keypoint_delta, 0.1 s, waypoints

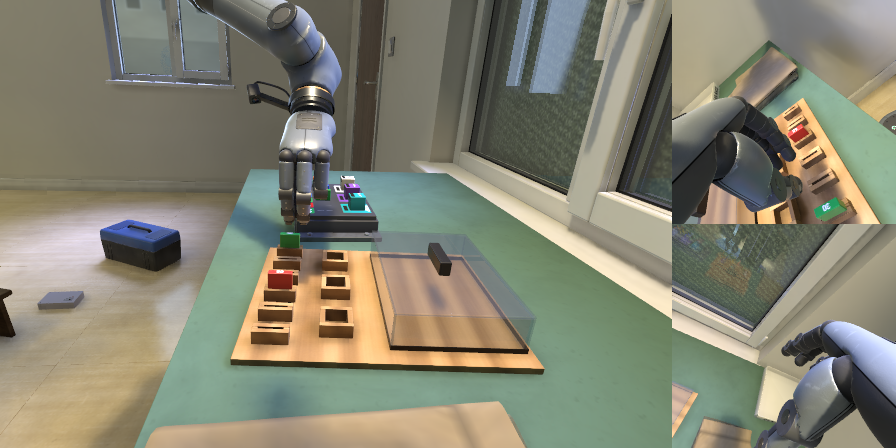R 63 -313 254, 0 100 0, 99 0 -13, 96, tips 17 -13 122, 29 106 124, 6 107 125, -18 107 121. L -47 175 501, 0 100 -9, -5 8 100, 16, tips 17 -30 124, 25 -63 124, 6 -63 124, -13 -40 66. Camera 1054, 2 36 93, 100 -5 0

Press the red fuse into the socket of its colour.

R500500500 L490501452504500495508501504t500500500i500500500m500499500r500500500
